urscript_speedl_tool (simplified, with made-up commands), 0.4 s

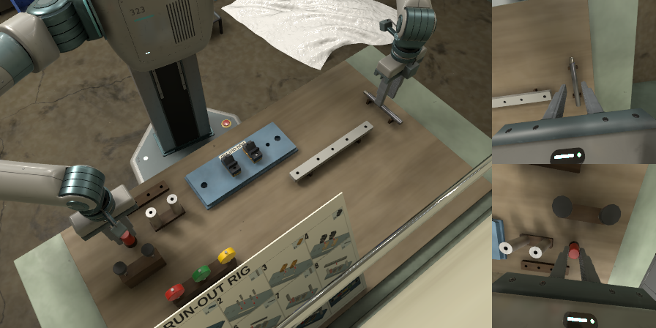R -328 909 331, 0 100 0, -81 0 -59, 26. L 367 898 729, 0 100 0, 81 0 58, 38. Base. Camera 977, -3 87 50, 100 4 0

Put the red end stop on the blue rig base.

right: speedl(in_tool([-0.003, -0.032, -0.116, 0.00, 0.00, 0.00]), a=5)
right: rq_move(222)
left: speedl(in_tool([0.000, 0.000, 0.000, 0.00, 0.00, 0.00]), a=5)
left: rq_move(180)
set_base([0.000, 0.000, 0.000])
